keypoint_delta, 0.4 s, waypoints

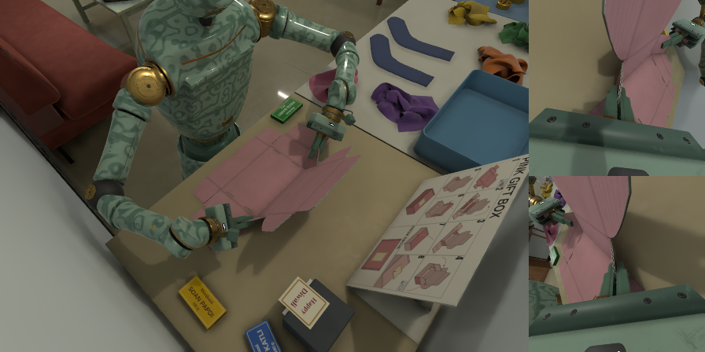R -69 752 372, 65 59 48, 19 48 -85, 2. L 128 754 593, -42 60 -69, -87 -48 11, 2. Base. Camera 1597, -3 82 57, 100 3 0

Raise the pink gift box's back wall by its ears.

R517525494500473521512458531 L540524518479473499470457485 B500500500
